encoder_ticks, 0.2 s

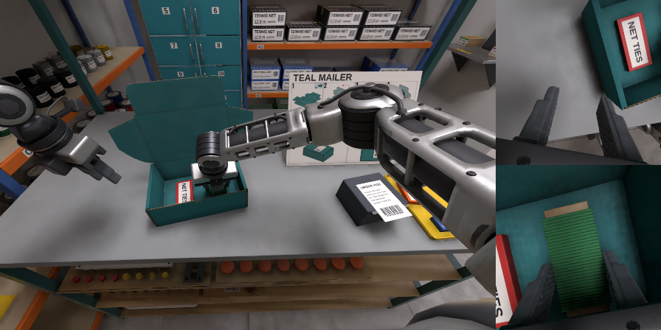R joints 82 15 -107 84 63 -65 81, 514 -30 33, 34 -1 -94, -2 -100 0, 49. L joints 72 50 -68 97 81 -85 13, 496 213 161, 15 -19 -97, -52 -85 9, 40. Torso joints 474. Base. Head -15 45. Camera 119 -21 500, 68 -18 -71, -26 -97 0
2979,2214,826,3003,2759,1306,2969,49,2864,2616,1276,3156,2975,1076,2200,40,474,0,0,2048,1878,2559

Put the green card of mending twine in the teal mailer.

2963,2210,819,2990,2746,1320,2969,39,2864,2616,1277,3155,2975,1077,2199,40,474,0,0,2048,1879,2559
